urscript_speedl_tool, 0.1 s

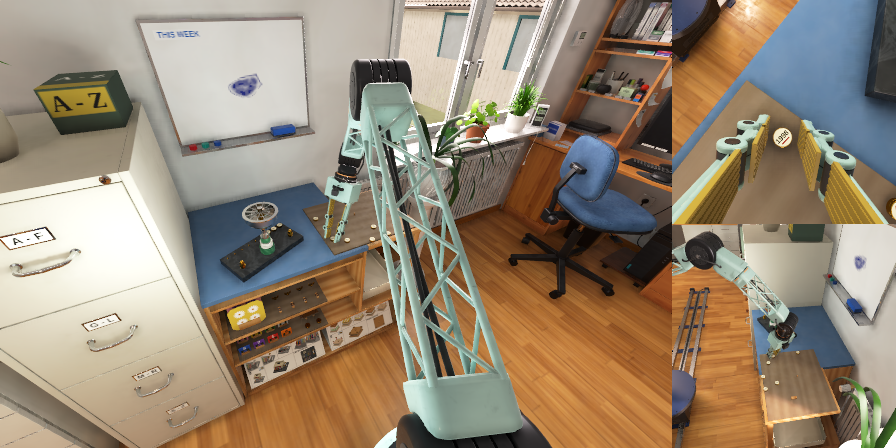R -13 777 921, -21 94 -28, -81 0 58, 37. Base. Camera 817, 0 62 79, 100 0 0

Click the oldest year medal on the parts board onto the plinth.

speedl(in_tool([0.000, 0.000, 0.000, 0.00, 0.00, 0.00]), a=5)
rq_move(239)
set_base([0.000, 0.000, 0.00])
